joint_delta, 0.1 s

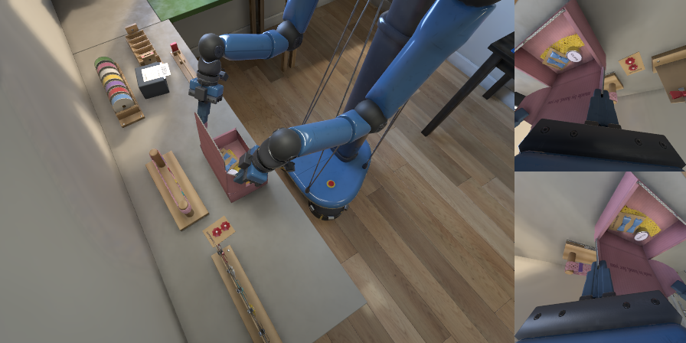R joints -6 16 99 13 -86 -30, 618 -106 962, 46 28 -84, -60 79 -6, 2. L joints 0 16 99 17 -87 -35, 621 151 962, 45 -29 -84, 61 79 6, 2. Torso joints 723. Base. Camera 733 470 1672, -21 -39 -89, -86 52 -2

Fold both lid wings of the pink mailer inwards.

R476477524455530595499 L477475528456528593498 B500500500
